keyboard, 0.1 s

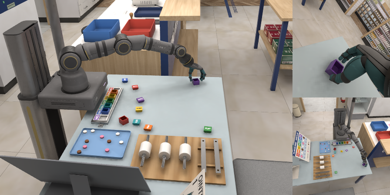R 246 811 1539, 0 100 0, 99 0 14, 46, tips 13 11 105, 17 68 105, 3 69 105. Base. Camera 1682, -3 51 86, 100 5 0

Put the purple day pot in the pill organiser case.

> z2
